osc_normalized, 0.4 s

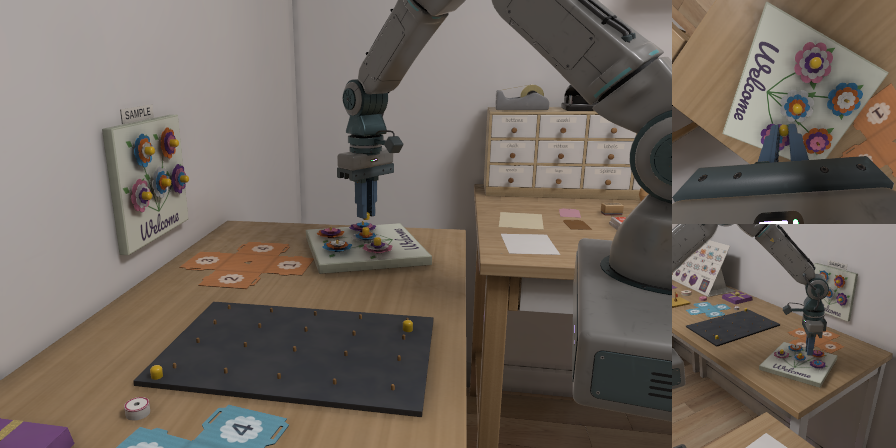R 564 -231 874, 0 0 -100, 48 88 0, 13. Base. Camera 199 814 1175, 37 -89 -28, -93 -38 -2

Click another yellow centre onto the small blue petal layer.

[0.085, -0.151, -0.064, -0.003, -0.003, 0.019, 1.00, 0.000, 0.000, 0.000]
